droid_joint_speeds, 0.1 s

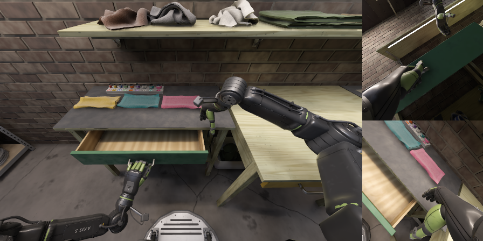R joints 76 40 -69 110 64 -88 50, 480 -119 876, -17 -4 -98, 95 26 -18, 92, tips 15 -7 124, 21 100 125, 4 100 125, -12 101 121, -27 99 105. L joints 13 53 -85 104 -94 -71 132, 370 180 673, 85 -20 -49, -47 12 -87, 0, tips 54 -100 77, 23 -67 96, 5 -55 86, -12 -54 86, -31 -61 85. Torso joints 308. Base. Head 0 45. Camera 104 0 1279, 71 0 -71, 0 -100 0

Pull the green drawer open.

[0.00, 0.00, 0.00, 0.00, 0.00, 0.00, 0.00, 0.04, 0.000, 0.000, 0.000, 0.000, 0.000, 0.000, 0.000, 0.000, 0.000, 0.000, 0.000, 0.000, 0.000, 0.000, 0.000, -0.04, -0.01, -0.02, -0.01, -0.03, -0.04, 0.00, 1.00, 0.000, 0.000, 0.000, 0.000, 0.000, 0.000, 0.000, 0.000, 0.000, 0.000, 0.000, 0.000, 0.000, 0.000, 0.000, 0.000, 0.000, 0.000, 0.00, 0.00, 0.00]
